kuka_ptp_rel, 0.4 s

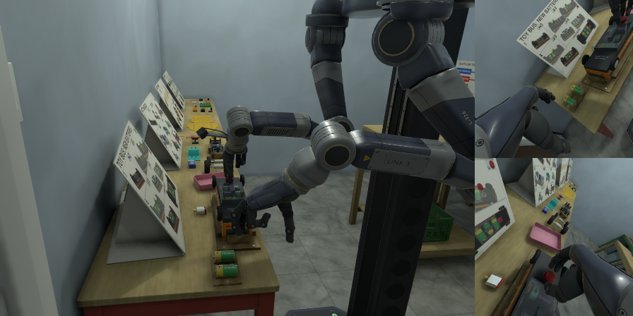R joints 95 -27 -106 89 -63 -102 96, 379 -150 111, 0 0 -100, -4 -100 0, 28, tips 15 26 124, 23 69 125, 7 68 125, -10 40 66, -21 39 59. L joints -55 -37 60 119 44 -63 -22, 351 254 153, 0 0 -100, -91 42 0, 90, tips 15 5 124, 23 -99 126, 6 -100 125, -10 -40 66, -21 -39 60. Torso joints 720. Base. Camera 496 844 530, -13 -93 -34, -99 13 2

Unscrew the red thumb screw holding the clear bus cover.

R: PTP_REL {A1 -0.42, A2 -0.20, A3 0.47, A4 0.10, A5 -0.39, A6 0.66, A7 -0.77}
R: GRIP(19.9)
R: SET_thumb({thumb_x -0.2, thumb_y 3.7, thumb_z -0.1})
R: SET_index({index_x -0.8, index_y -4.4, index_z 0.0})
R: SET_middle({middle_x 0.0, middle_y -4.0, middle_z 0.0})
L: PTP_REL {A1 -0.13, A2 0.06, A3 0.18, A4 -0.01, A5 0.02, A6 -0.13, A7 0.02}
L: GRIP(89.8)
